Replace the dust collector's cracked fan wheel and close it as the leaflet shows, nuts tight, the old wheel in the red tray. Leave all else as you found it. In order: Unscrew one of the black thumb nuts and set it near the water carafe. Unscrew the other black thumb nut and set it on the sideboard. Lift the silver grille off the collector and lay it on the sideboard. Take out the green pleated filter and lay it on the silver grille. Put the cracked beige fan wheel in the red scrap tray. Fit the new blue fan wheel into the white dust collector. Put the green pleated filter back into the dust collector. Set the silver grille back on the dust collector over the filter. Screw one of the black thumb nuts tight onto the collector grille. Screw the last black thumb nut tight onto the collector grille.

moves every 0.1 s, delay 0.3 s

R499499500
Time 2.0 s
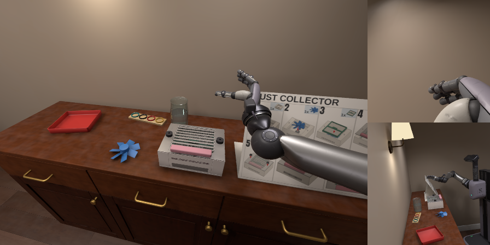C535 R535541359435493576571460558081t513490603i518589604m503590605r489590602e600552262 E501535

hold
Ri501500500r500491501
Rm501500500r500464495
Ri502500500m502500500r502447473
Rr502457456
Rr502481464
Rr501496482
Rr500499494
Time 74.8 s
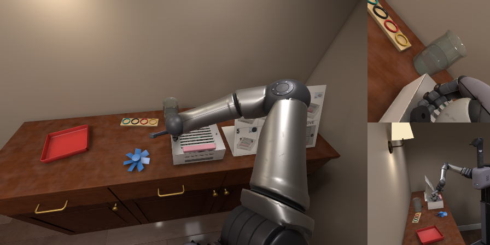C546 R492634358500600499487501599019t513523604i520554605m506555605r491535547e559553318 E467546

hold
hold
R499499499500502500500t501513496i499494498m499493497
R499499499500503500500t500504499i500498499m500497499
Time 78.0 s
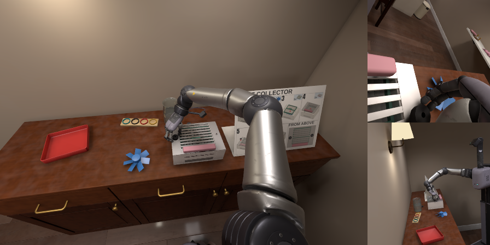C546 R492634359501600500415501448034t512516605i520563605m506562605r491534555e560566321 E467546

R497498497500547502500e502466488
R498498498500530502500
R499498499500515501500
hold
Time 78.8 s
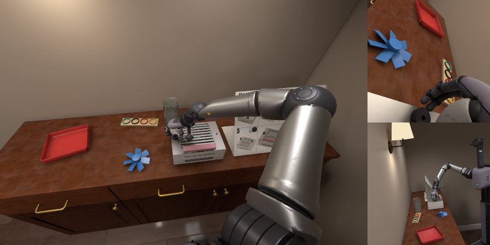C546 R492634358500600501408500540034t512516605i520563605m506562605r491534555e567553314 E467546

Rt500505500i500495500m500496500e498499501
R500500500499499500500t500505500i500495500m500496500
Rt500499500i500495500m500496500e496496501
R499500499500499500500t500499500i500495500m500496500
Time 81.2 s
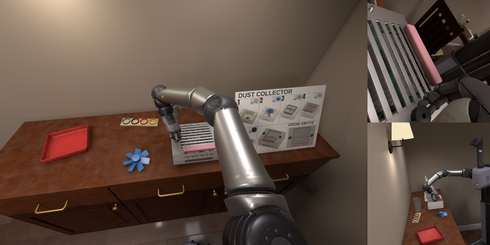C546 R492634358499600500557500418019t514523604i520554605m504555604r491535548e525568327 E467546

R499499499500427500500
R499498498501427500500
R499498498501428500500
R499498498501428500500
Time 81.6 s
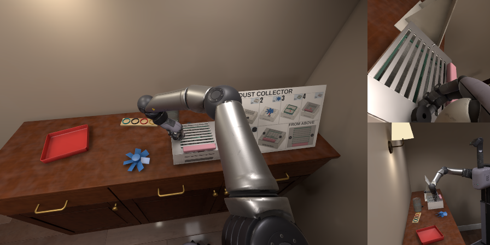C546 R492634359499600500600500491019t514524604i520554605m504555605r491536547e526560325 E467546

R499498498500427500500
R499498498500427500500
R499499498500427501500
R500499498501427501500
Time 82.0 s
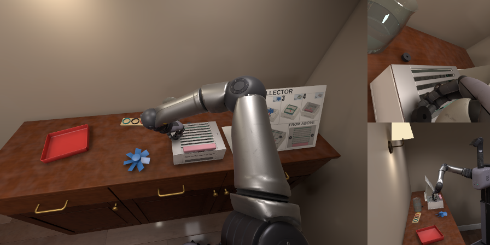C546 R492634359500600499563500578019t513523604i520554605m504555605r491536547e543552322 E467546

R500499498501429501500e556516480
R499498499501447501500
R499498499501471501500
R499498499501489501500t498515496
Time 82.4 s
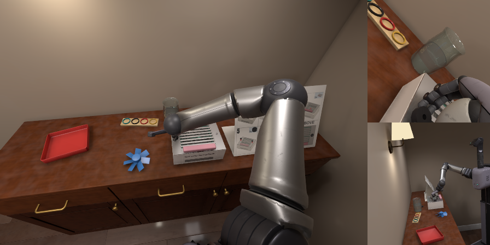C546 R492634359500600499481501598019t513523604i520553605m504555604r491536547e563555317 E467546

hold
hold
R500499500500501500500t498513496i499494498m500494498
R500499500500503500500t499506498i500497499m500497499
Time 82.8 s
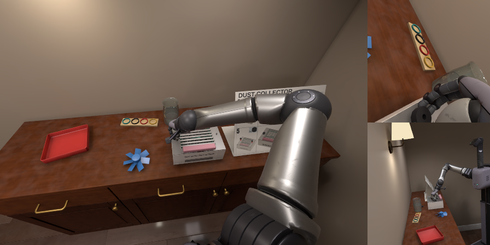C546 R492634358500600500447500585019t512523604i520553605m504555605r491536547e568557315 E467546

R500499499500506500500t500499500i500501500m500501500
R500499499500512500500t500498500i500502500m500502500
R500499499500530500500t500497500i500503500m500503500
R500499499500550499500t500496500i500504500m500504500
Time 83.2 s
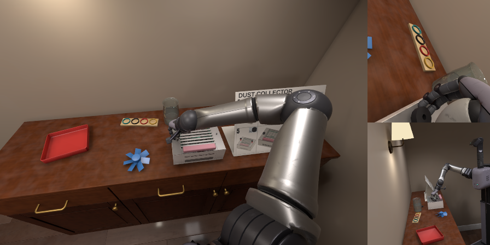C546 R492634359500600500448500585020t512522604i520553605m504555605r491536547e568557315 E467546

R499499500500565499500t500496500i499506500m500504500r500499503e451487518
R498499500501570500500m501503500r500498505
R498499499501571500500t501498500i500504500m501502500r500498505
R499499499501571499500r500499505
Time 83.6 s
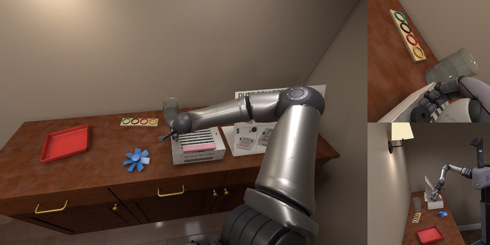C546 R492634358500600499477501597026t512519604i520557605m504559605r491536547e562555317 E467546

R499499498500571499500r500499504
R499499498500571499500
R499500498500571500500
R499500498500571500500
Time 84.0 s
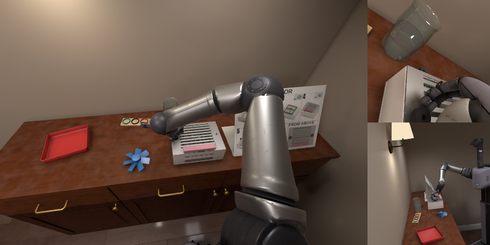C546 R492634359499600500558500582034t512516604i520563605m505562605r491534552e542552322 E467546

R499499498500570500500
R499499498500570500500
R500499499500570500500
R500499499500571500500
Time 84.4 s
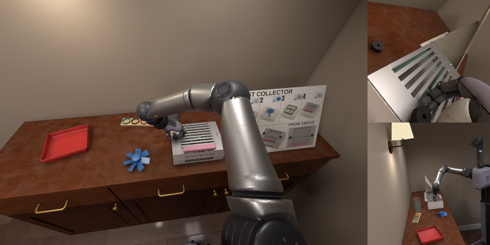C546 R492634359500600500600500498034t513516604i520563605m505562605r491533555e526559325 E467546

R500499499500571500500
R500499499500570500500
R500499499500570500500
R500499499500570500500
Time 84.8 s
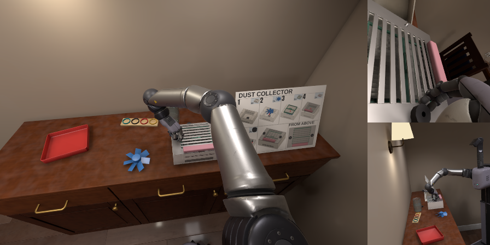C546 R492634359500600500572500430034t513516604i520563605m505562605r491533555e524565326 E467546

R500498498500571500500
R500498498500571500500
R500498498500571501500
R500499498500571501500
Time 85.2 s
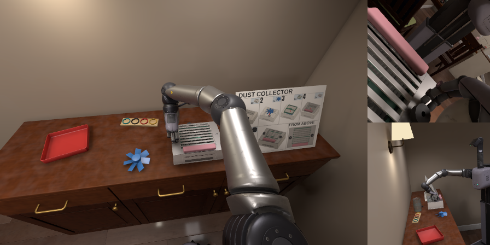C546 R492634359500600501495501400034t513516604i520563605m505562605r491533555e533568327 E467546

R500499498500571501500
R499499498500570501500
R498498498501566501500
R497499497501561501500
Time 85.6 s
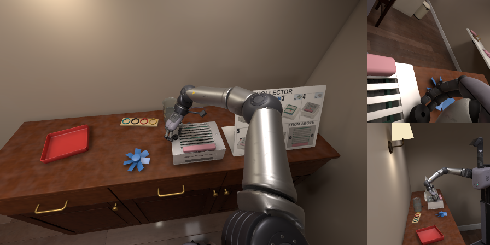C546 R492634359501600500415501448034t513516604i520563605m505562605r491533555e559564321 E467546

R497498497500548502500
R498498498500528502500
R500498499500512501500
hold
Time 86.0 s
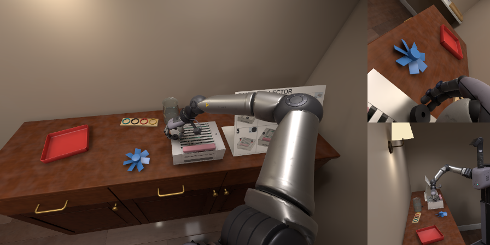C546 R492634359502600500401501515034t513516604i520563605m505562605r491533555e566559316 E467546

hold
hold
Rt500505500i500495500m500496500
R499499500500499500500
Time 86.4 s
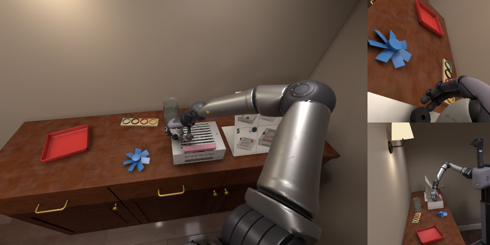C546 R492634358500600500408500540034t513516604i520563605m505562605r491533555e565551314 E467546

Ri500495500m500496500
R500500500500499500500t500504500i500495500m500496500e499499500
R499500499500499500500t500499500i500495500m500496500
Ri500495500m500496500
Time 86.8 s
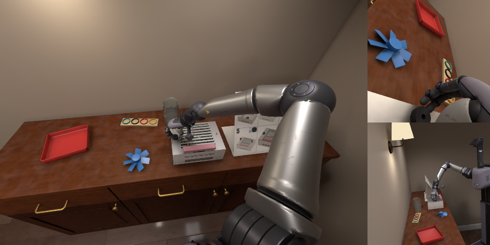C546 R492634359500600500408500539027t513520604i520559605m505559605r491533555e565551314 E467546

R499499499500499500500i500501500m500496500
R499499499500496500500i500501500m500495500
R499500498500478499500t500506499i499497499m500499499
R500500498500459499500t500509498i499494498m500498498r500500498
